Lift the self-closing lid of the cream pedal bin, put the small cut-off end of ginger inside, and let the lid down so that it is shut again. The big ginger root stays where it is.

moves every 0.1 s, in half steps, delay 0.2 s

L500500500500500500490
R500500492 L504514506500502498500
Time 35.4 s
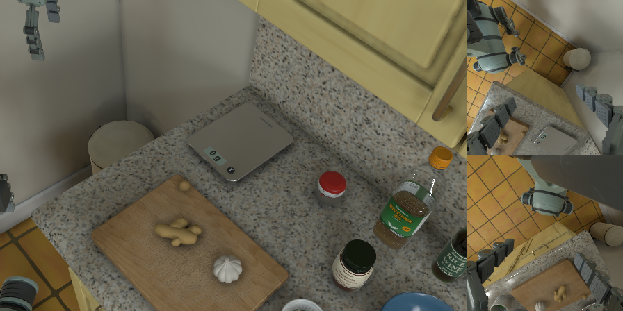C550 R429690354500600500503500600116e402648275 L425678468500600500503500600116e399643391

R499500480 L507538514500506494478
R498500464 L516560527501508486500
R499500446 L524576539501512480476
R500500434e483516445 L527586548505514478500e533512514
R500500432e479516445 L531588548507514476491e541516514
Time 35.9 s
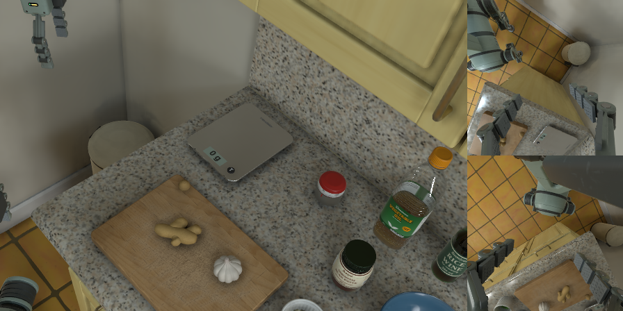C550 R428691348500600500503500600116e402649271 L428688472508600500508499600090e399643392

R500500430e481520447 L531586548509514478500
R498498430e483524447 L527588548513514481487
R498500432e483526449 L527588546515514483500
R498500430e483526451 L528588544515512485489
R498500432e483528453 L525590546517510489500
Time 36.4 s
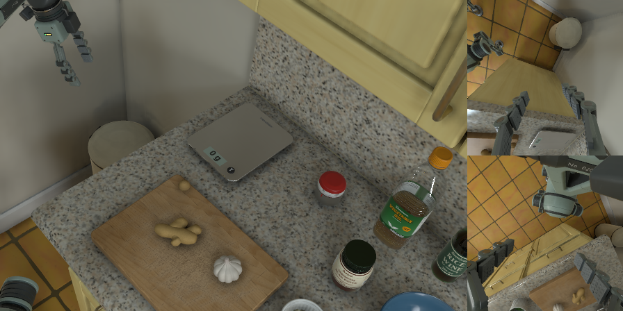C550 R428690328500600501503499600116e397655255 L436713485527596505521489597067e405645398

R498500434e482528457 L525590546518510493491
R499500444e484522467 L527588546516510495500
R500500460 L525588548516508497496
R499500480 L525590550516508499500
R500500492 L525590548516508501500
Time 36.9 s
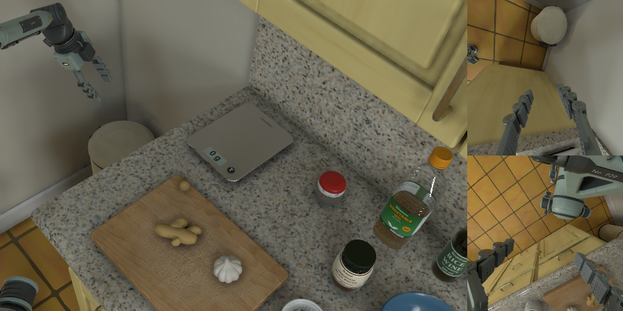C550 R427691311500600501503499600116e392663242 L444737498536592515529474592051e408646411

L525588550514506503500
L525586550514504503500
L525586552512506505500e520538571
L525586552512506507500
L527586554512506507500
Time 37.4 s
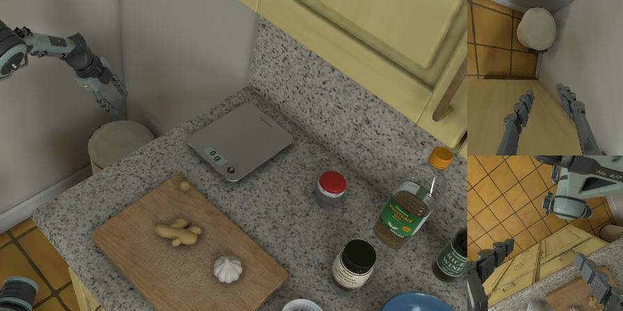C550 R427691309500600500503500600116e391665240 L451762511535591524535464586050e415653429

L527586554510504505500
L525586556510504507500
L525584556510506507500
L527584556508506506500
L527584556508504506500
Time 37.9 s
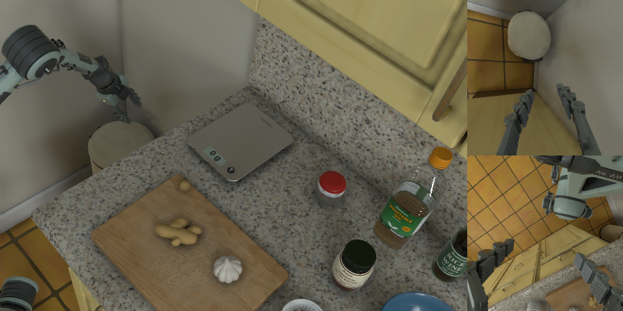C550 R427691309500600500503500600116e391665240 L457787526530591530543459581050e424670447

L525584554508504506500
L525584552508506506500
L521574545506506504500
L516558531504506502500
L511536517504504500500
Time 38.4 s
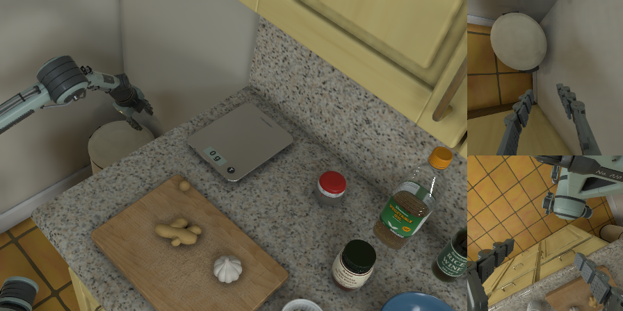C550 R427691309500600500503500600116e391665240 L464810541524591534549458576050e433696457

L506516508
hold
hold
hold
R500502500 L500504500
R500512500e498510500 L500512500e502514498
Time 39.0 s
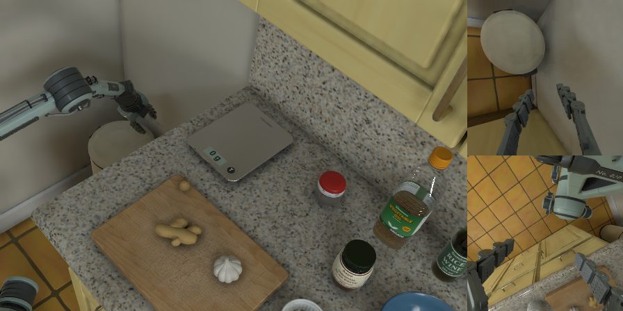C550 R427691309500600500503500600116e391664241 L466817544525590535551457574050e434706460

R500524500e498524502 L500524502e502526498
R500534500e500536502 L500534500e500536498
R500542500e502542500 L500544500e500542500
R500552500e502546496 L502552500e500548502
R500550500e500544496 L500550500e500548502
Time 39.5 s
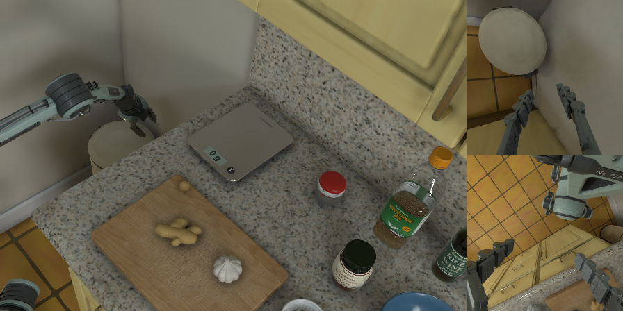C550 R427696309500600500503500600116e391669241 L466822544525590535551457574050e434711460

R500544500e500542500 L500542500e500542500
R500540500e500540500 L500538500e500540500
R500538500e500540500 L500540500e500540500
R500540500e500540500 L500542500e500540500
R500538500e500540500 L500538500e500538500
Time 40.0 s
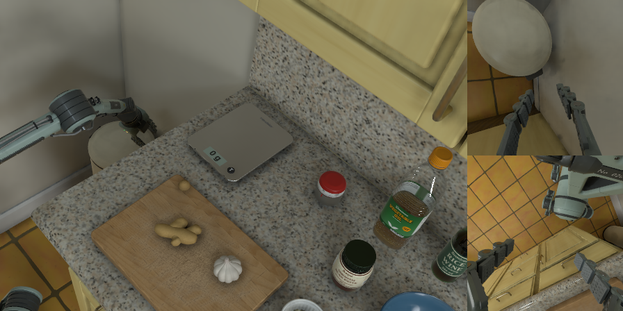C550 R427709309500600500503500600116e391681240 L466835544525590535551457574050e434724461

R500538500e500538500 L500536500e500538500
R500538500e500538500 L500538500e500538500
R500538500e500538500 L500540500e500538500
R500538500e500538500 L500538500e500538500
R500538500e500538500 L500538500e500538500
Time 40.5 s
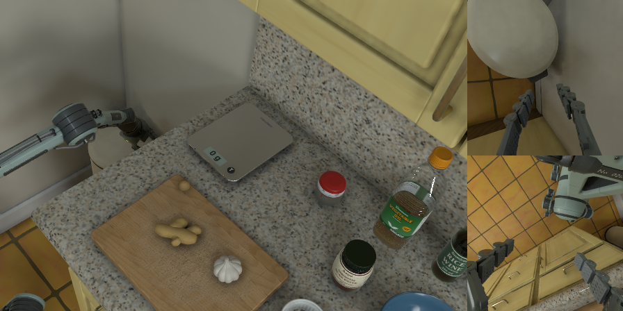C550 R427720309500600500503500600116e391692240 L466846544525590535551457574050e434735461

R500538500e500538500 L500536500e500538500
R500538500e500538500 L500538500e500538500
R500536500e500538502 L502536500e500536500
R500528500e500536504 L500530500e500532498
R500518500e500526506 L500518500e500520496
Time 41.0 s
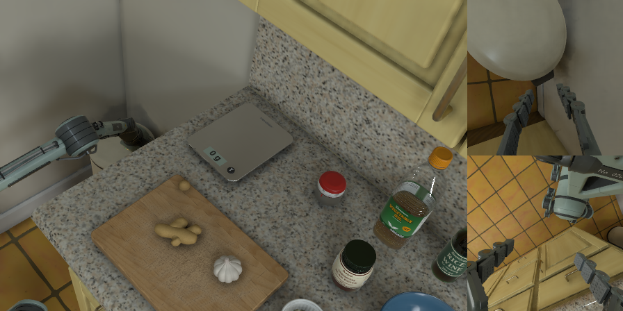C550 R427731309500600500503500600116e391703240 L466857544525590535551457574050e434746461

hold
hold
hold
hold
hold
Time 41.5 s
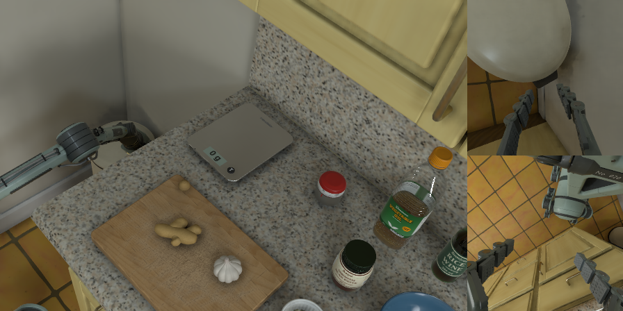C550 R427735309500600500503500600116e391709241 L466861544525590535551457574050e434750460

L502512502504500498500
L506524504508500496500e498514508
L508538508512498493500e497524510
L509546511517496491500e495532514
L509544515514498493500e502542506
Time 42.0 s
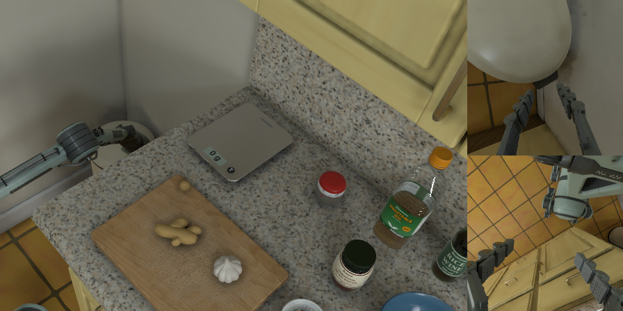C550 R427735309500600500503500600116e391709241 L467864545526589538551454573050e434752461

L509532517e510548495
L509518513e511536489
L506510506e511526489
L504504502e511518487
L502504504e507514490
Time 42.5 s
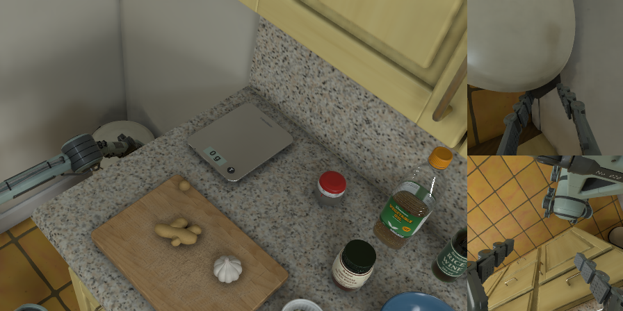C550 R427735309500600500503500600116e391709241 L469874548530584546547445569050e435763461

hold
hold
L502500500
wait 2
L500490500498500496500e502496498
L498476500497500490500e502486498
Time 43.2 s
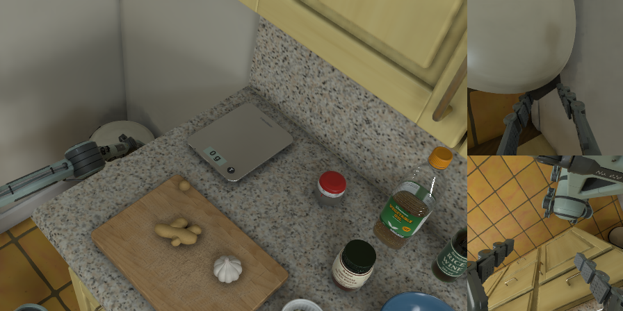C550 R427735309500600500503500600116e391709241 L470874549530584546547445569051e437766459

L496456502495500482500e502474494
L492438504493498476500e502466494
L486428507492494469500e496458498
L481424509492490467500e487452509
L475426513494488468500
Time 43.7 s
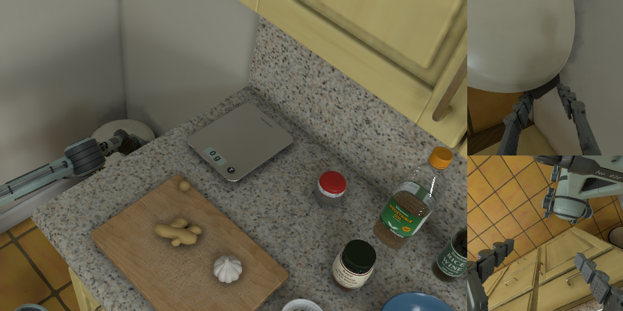C550 R427735309500600500503500600116e391709241 L469865549540581543539442572051e437761458

R500500500 L473428514494486468500
L469434514494482468500
L467438516494480468497
L463442516492478471500
L461444516491478473500
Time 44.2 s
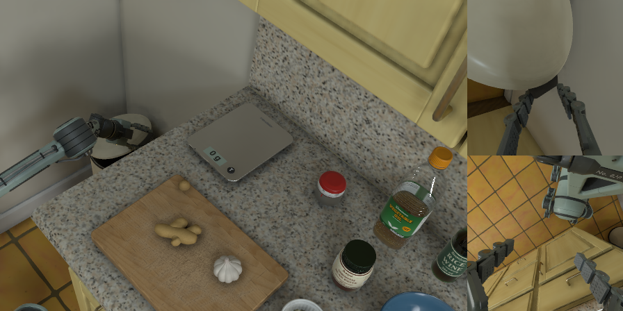C550 R427735309500600500503500600116e391708241 L462845552559568544511440579051e431746462

L459448516491476473494
L457452516491474473493
L455454517489474475500
L455456519489472477497
L453460519489472479500
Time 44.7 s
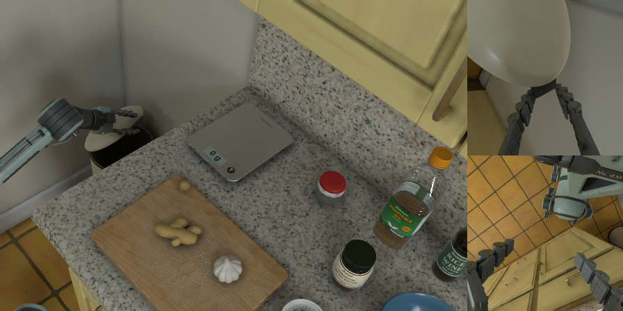C550 R427735309500600500503500600116e391708241 L451830556565555553477448582043e424735466

L451462519487472481500
L447464521487470481497e468464502
L447466521487470483496
L443470523485470485500
L443472525483470487500
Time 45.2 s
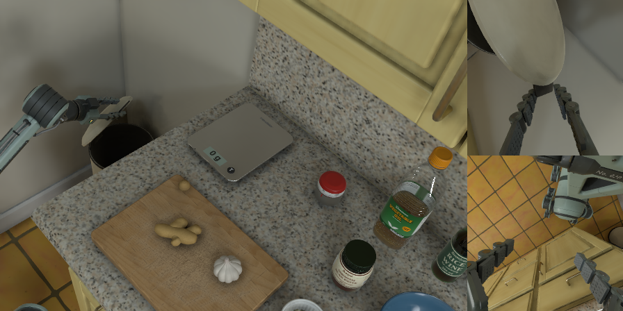C550 R427735309500600500503500600116e391709241 L437819561559550564446465577037e416726467

L439476525483470489500
L436478526483470489500
L436482526482472491500
L438486527482472495500
L446490525484476495500
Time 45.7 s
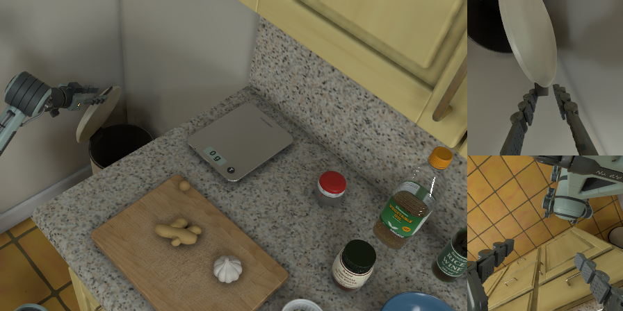C550 R427735309500600500503500600116e391709241 L421811568546554571423485562036e407718467

L455494519488482497500
L465496514492488498500e492500504
L479498509494492498500e506506502
L498500502
L516502493500498502500
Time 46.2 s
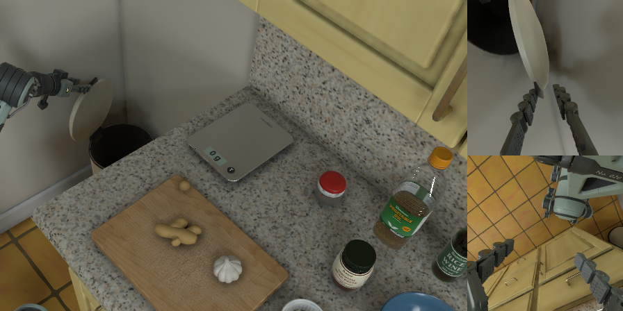C550 R427735309500600500503500600116e391709241 L407809574534562571412496547036e399714469

L519502491
hold
hold
hold
L497478484498506504500
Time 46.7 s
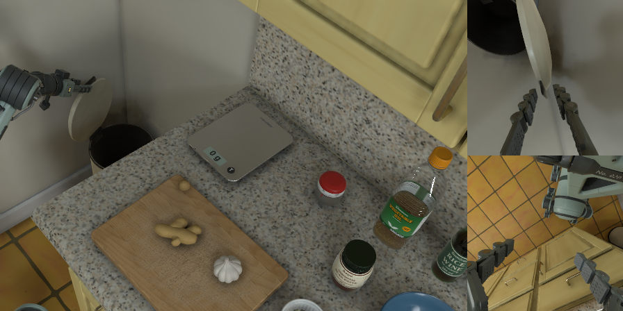C550 R427735309500600500503500600116e391709241 L408809574532563571411496545036e402714468

L496456464496510508500
L505438444497514512500e515454443
L516434431495518514500e538458424
L524430425495520516500
L528432425495520518500
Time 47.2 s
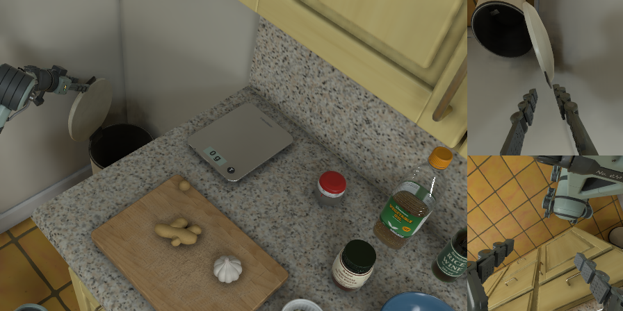C550 R427735309500600500503500600116e391709241 L409799564534567566415491553036e403707460

L536434426495520518500
L540432428493520516500
L542432428491520516500
L542434430491520516504
L544434430491520516500
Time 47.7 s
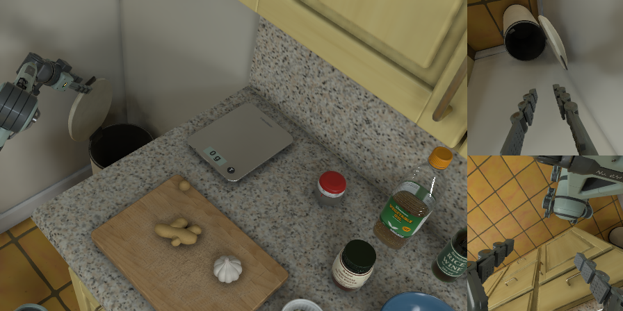C550 R427735309500600500503500600116e391709241 L418779544535575557429482568036e412698436

L546434430489520515506
L548434431487520513500
L548434431487518511507e507498446
L550434431489518511500e503498450
L550436429489518511500e503500454
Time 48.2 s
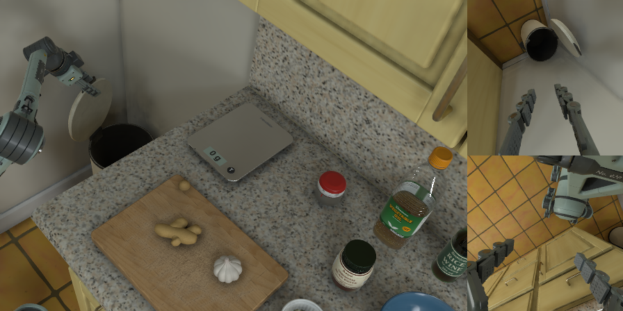C550 R427735309500600500503500600116e391709241 L430761524533584543445480581043e419698415

L550440427487516511500e500500460
L552442427487516509505
L552444425488514507500
L552446423488512507500
L555448421488512507500
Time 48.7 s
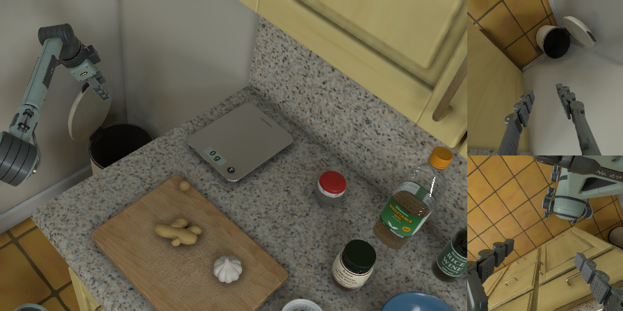C550 R427735309500600500503500600116e391709241 L443744504529591530460483590049e419697402

L555450421490512507500e495500476
L555454421490510505500e493498476
L555456417490510503500e495502478
L555460417490508503500e499504478
L555462415492508504500e499504480
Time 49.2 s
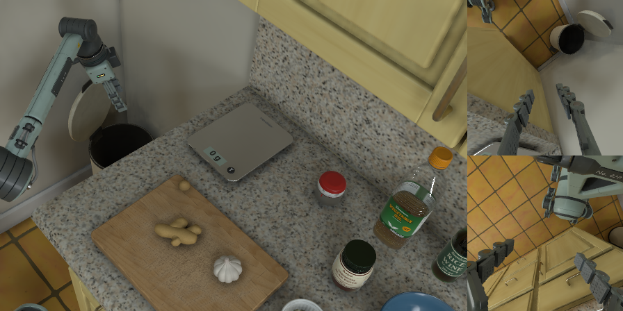C550 R427735309500600500503500600116e391708241 L458730482525595519470489595049e419698394

L557466413492506502500e501506480
L555470413492506502500e501508482
L555472413494506502500e503506482
L555474413494504502500e503506484
L557478411494502500500
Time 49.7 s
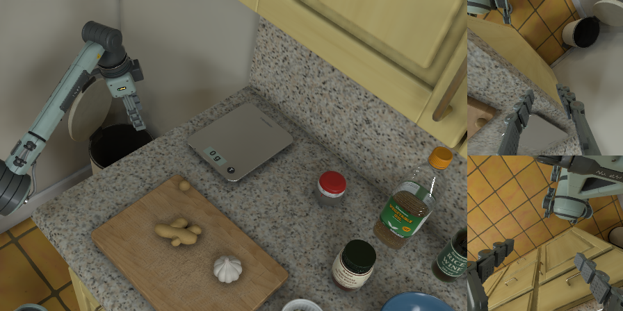C550 R427735309500600500503500600116e391709241 L473720458523597511476495597049e419700388

L557484411494502500500
L555488411496504500500
L555490411
L553496413496502500500
L548504423496502502500
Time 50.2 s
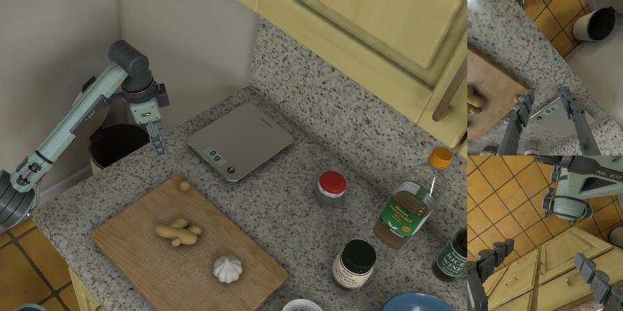C550 R427735309500600500503500600116e391709241 L488715433522597507478498598049e421703383

L533510448
L520512471496504500500
L511510487
hold
L502500498
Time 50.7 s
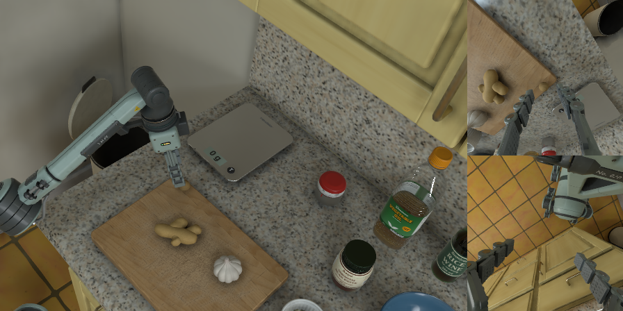C550 R427735309500600500503500600116e391709241 L497716418521598504480500598049e424706381

hold
L500500500
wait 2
L502506500
L506512502
L512522503e502504496
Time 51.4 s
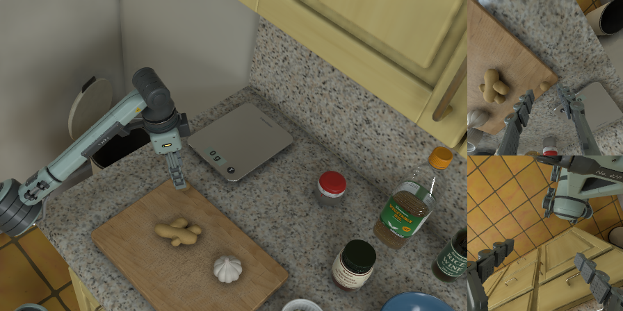C550 R427735309500600500503500600116e391709241 L498717417521598504480500598049e424707381

L514528501
L510528501
L506526500
L504516500
L502508500
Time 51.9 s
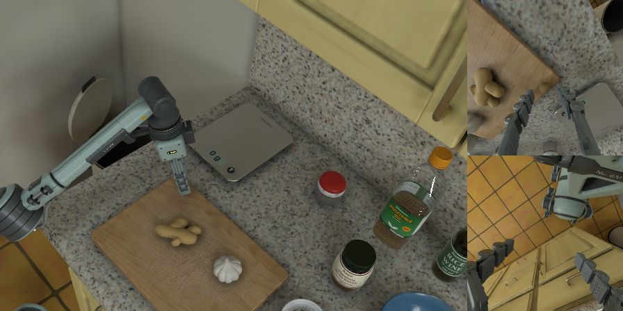C550 R427735309500600500503500600116e391709241 L500723417521598504481500598049e425708379

L500504500
L500504500e494494500
hold
hold
hold
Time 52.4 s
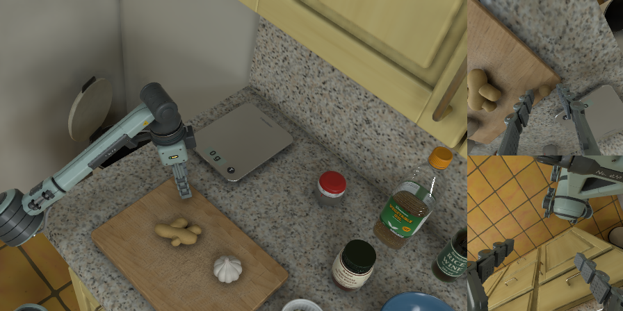C550 R427735309500600500503500600116e391709241 L501726417521598504481500598049e425709378

L500502500500500500470
hold
hold
hold
hold
hold
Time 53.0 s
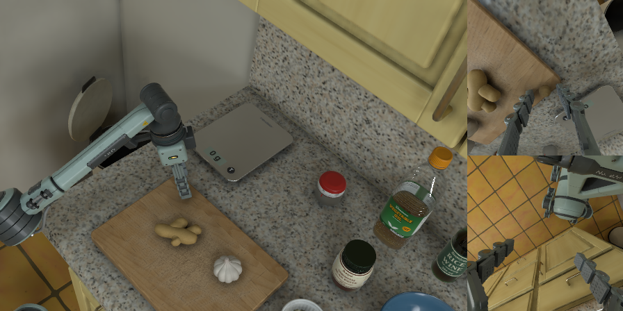C550 R427735309500600500503500600116e391709241 L501726417521598504481500598049e425709378

hold
hold
L500498500
L500490500
L498480500
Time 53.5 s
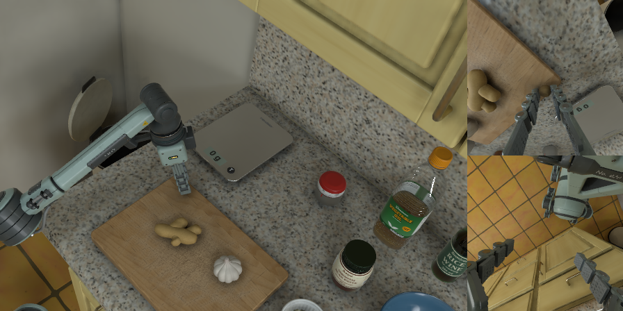C550 R427735309500600500503500600116e391709241 L501726417521598504481500598025e425709378

L496468500
L496460500
L498464500
L498476500
L500488500
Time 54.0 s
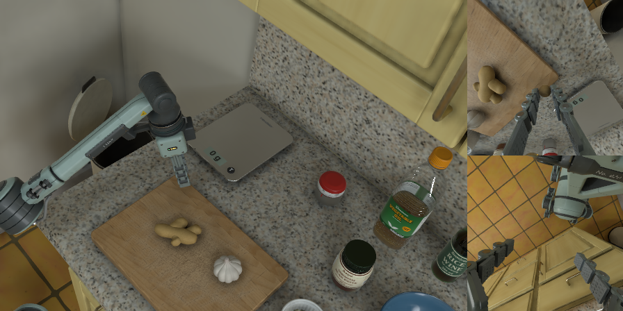C550 R427735309500600500503500600116e391709241 L500718417521598504480500598025e425707382

hold
L500500500
hold
L498498504
L491490522502500498500
L479482545
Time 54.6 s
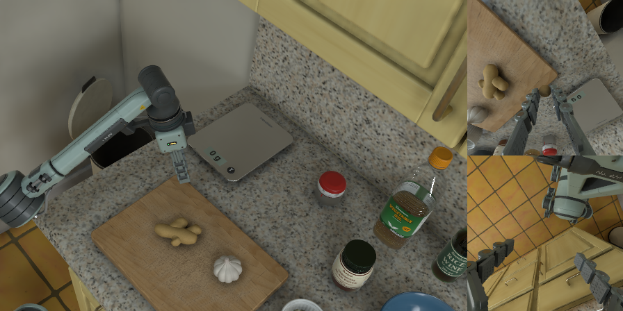C550 R427735309500600500503500600116e391709241 L500716417521598504480500598025e425705385

L468490568502500496500
L459504588504498494500
L455514596504498494500e482486497
L453520595504498494500
L455528594
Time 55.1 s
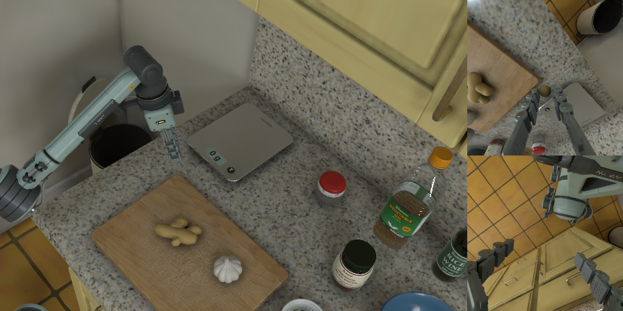C550 R427735309500600500503500600116e391709241 L493714432524597506480499598025e422703387

L455532592504498498500
L455538592504498498500
L455542590502496498500e499492522
L459548586502496500500e500494528
L459552584502496500500e504498530
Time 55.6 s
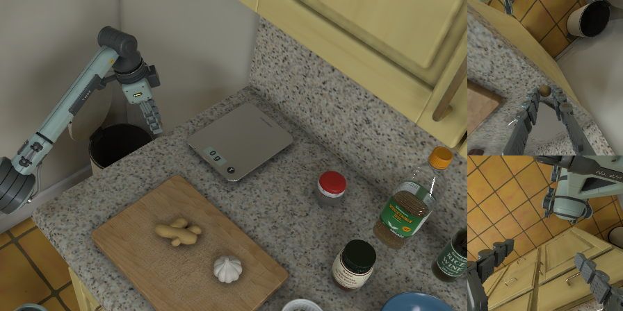C550 R427735309500600500503500600116e391709241 L481722458528596508479498598025e421701390

L459554584e508502533
L459558582502496502500e510502537
L462562578504494502500e510504537
L464566576504494502500
L464570574502496504500
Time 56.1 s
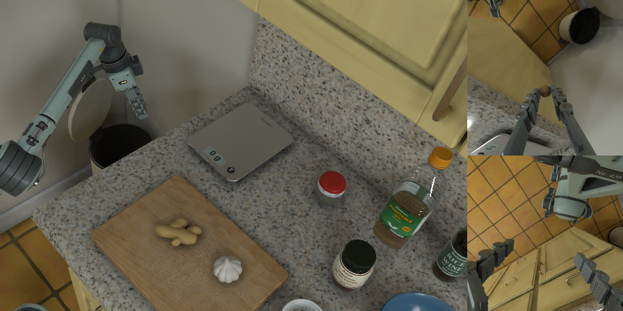C550 R427735309500600500503500600116e391709241 L469737482528595510476497597025e422700399

L466572570502496504500
L468574568502494504500
L468578566502494504500e515518547
L470582562504494506500e513520547
L473582559504494506500
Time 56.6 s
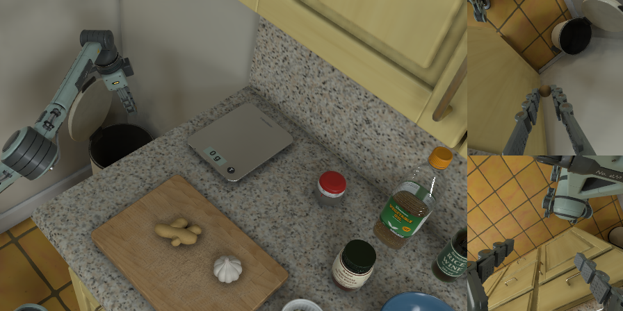C550 R427735309500600500503500600116e391709241 L460756503525596512471495596025e426703412

L475586557504494506500
L475588557502494504500
L477590553502494504500
L479592551504494506500e515538547
L481592549504494506500
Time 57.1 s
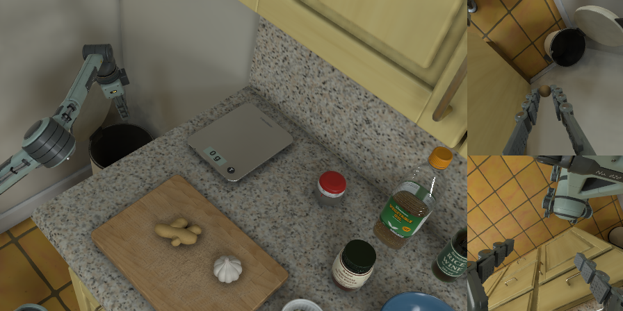C550 R427735309500600500503500600116e391709241 L452780520519597515466492594025e431711426

L483592545504496506500
L483596545504496506500
L486596543504494506500
L486598541504496504500
L488596539506496504500e503554544
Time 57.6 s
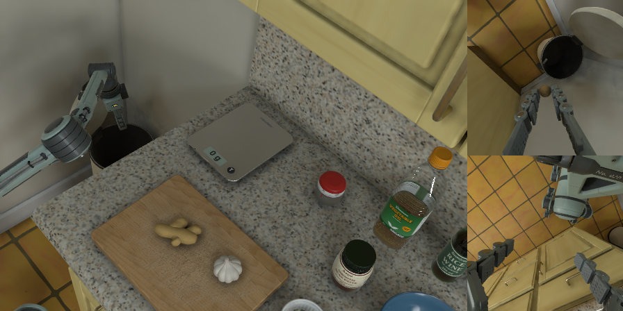C550 R427735309500600500503500600116e391709241 L447807533512598518462488592025e435724440

L490598539506496504500
L492598540506496504500
L492598538506496502500
L494598536506498502500
L494600538506498502500
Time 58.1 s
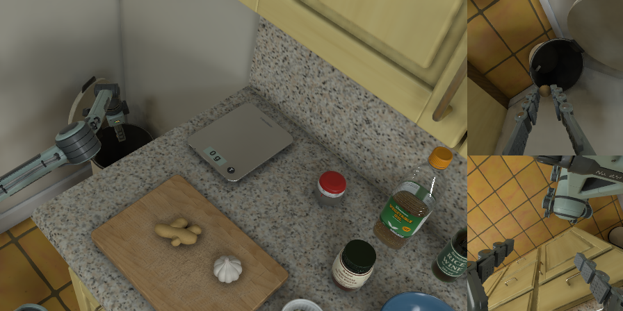C550 R427735309500600500503500600116e391709241 L443834545506597522459482590025e437742453

L496600536506498500500
L496602536506500500500
L498600534506500500500
L498600534506498500500
L500598534506498498500
